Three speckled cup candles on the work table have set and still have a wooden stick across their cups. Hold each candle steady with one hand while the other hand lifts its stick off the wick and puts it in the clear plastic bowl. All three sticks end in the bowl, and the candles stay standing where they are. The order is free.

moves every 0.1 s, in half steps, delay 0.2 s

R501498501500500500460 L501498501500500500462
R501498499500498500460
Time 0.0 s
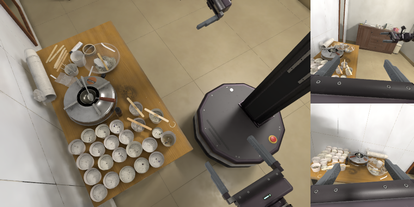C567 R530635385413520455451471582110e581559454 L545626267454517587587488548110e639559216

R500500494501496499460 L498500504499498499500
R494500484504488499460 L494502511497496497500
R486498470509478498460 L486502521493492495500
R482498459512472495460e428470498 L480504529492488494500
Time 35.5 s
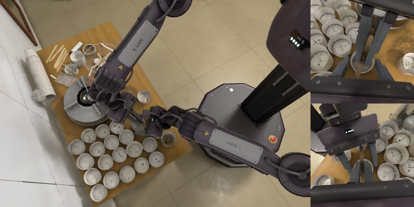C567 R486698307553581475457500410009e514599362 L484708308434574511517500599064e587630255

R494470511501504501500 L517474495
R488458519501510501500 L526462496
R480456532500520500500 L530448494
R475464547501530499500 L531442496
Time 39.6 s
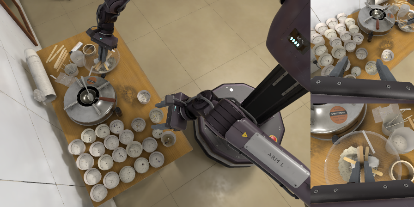C567 R438706385474587457415500552009e523603423 L501674305434574511517500599070e596622237

hold
R503494500
R503490500
R506478503
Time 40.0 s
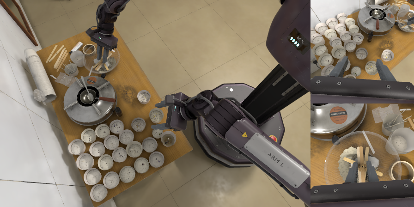C567 R438706385474587457415500552021e523603423 L501674305434574511517500599070e596622237

R507460505
R509438510500500500539
R512422516
R517410522
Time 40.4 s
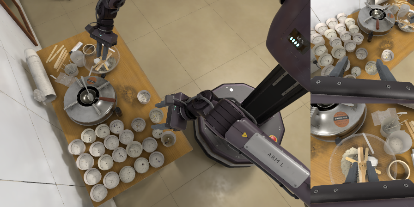C567 R439700386473587457415499552021e524601426 L501674305434574511517500599070e596622237

R520402525
R520404525
R517418522
R512442516
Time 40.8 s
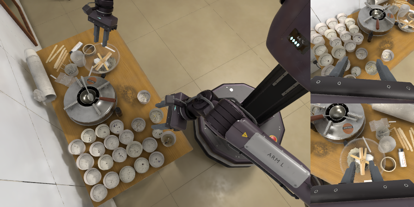C567 R442680392473586458415499552041e531594435 L501674305434574511517500599070e596622237

R507470507
R504490502
hold
hold
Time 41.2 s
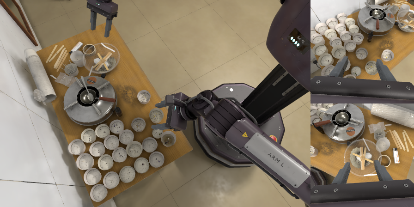C567 R444670395473587458415499552060e535592439 L501674305434574511517500599070e596622237

L503502506
L499508517
L494524541500502500500
L488540565500506500500
L485550581500506500500
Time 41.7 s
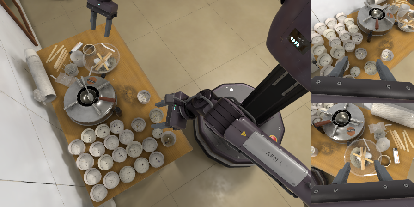C567 R444670395474587458415500552060e535592439 L501675307434574512517500599070e595622238

L483554588500506500500
L484556590500506500500
L487552584500506503500
L490538566
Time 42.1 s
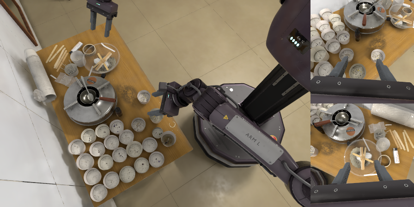C567 R444670395474587458415500552060e535592439 L497686323435575514521500598070e588626250

L494526544500502500500
L498512521
hold
hold
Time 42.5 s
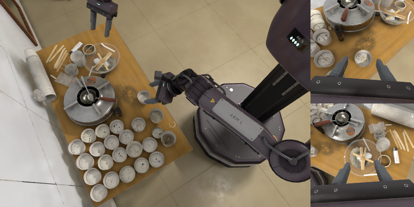C567 R444670395474587457415500552060e535592439 L494695338435574516524500597070e583629262

hold
L500504500
L494514503
L487526504501502501500
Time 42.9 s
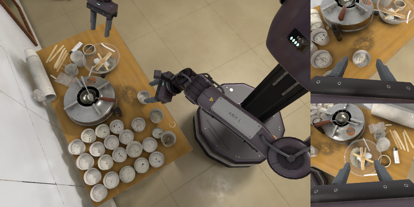C567 R444670394474587458415500552060e535592439 L494695339435574516524500597070e583629263

L481536503
L481536503
L484528506
L487520504
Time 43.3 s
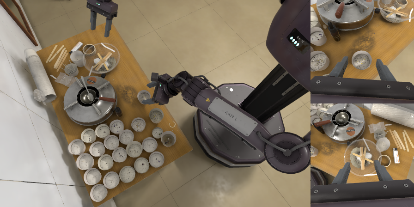C567 R444670395474587458415500552060e535592439 L490701339435574517524500597070e582630267

L491514502
L497506500
hold
hold
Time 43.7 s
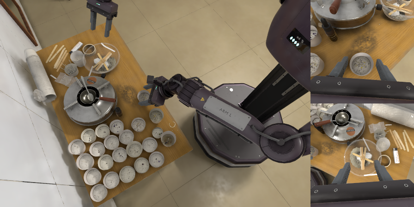C567 R444670395474587458415500552060e535592439 L487707340435574517525500597070e581631272

L501498499500500500484
hold
hold
hold
hold
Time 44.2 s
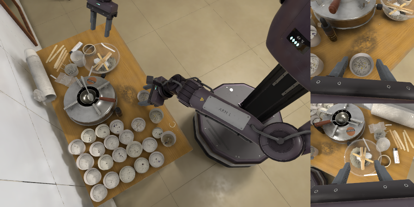C567 R444670395474587457415500552060e535592439 L487707340435574517525500597070e581631272

hold
hold
L503500500500500500497
hold
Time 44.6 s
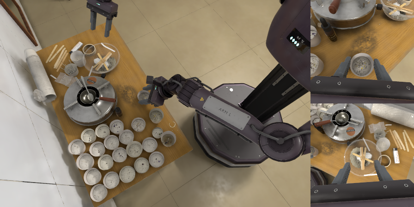C567 R444670395474587458415500552060e535592439 L487707340435574517525500597056e581631272

hold
L501496499
L500492494
L495488486
L490486477
